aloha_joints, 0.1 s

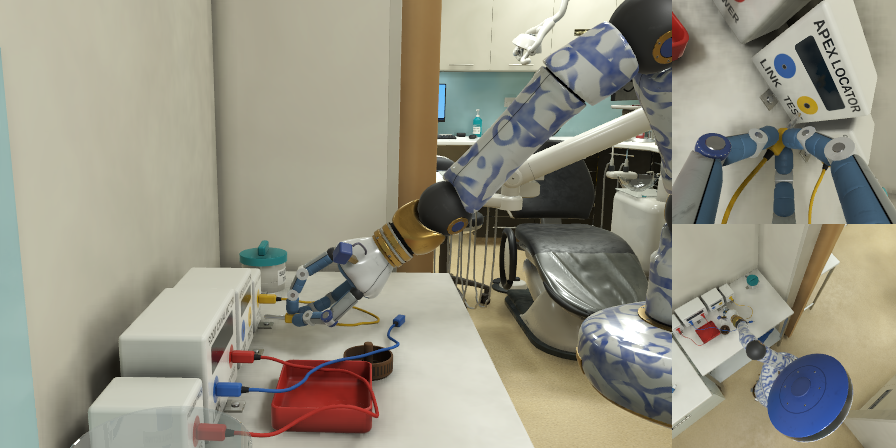R joints -59 39 -43 116 -17 -19 104, 633 202 956, 79 14 -60, 44 -81 39, 8, tips 0 -14 145, 7 3 145, -12 7 146. Torso joints 526. Base. Camera 384 1070 1269, 21 -96 -20, -98 -22 0
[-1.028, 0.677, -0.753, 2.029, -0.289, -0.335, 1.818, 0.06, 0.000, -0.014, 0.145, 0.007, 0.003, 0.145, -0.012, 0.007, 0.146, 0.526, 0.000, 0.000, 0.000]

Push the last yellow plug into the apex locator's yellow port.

[-1.029, 0.678, -0.753, 2.029, -0.289, -0.337, 1.817, 0.00, -0.001, -0.010, 0.143, 0.006, 0.003, 0.145, -0.008, 0.002, 0.143, 0.526, 0.000, 0.000, 0.000]
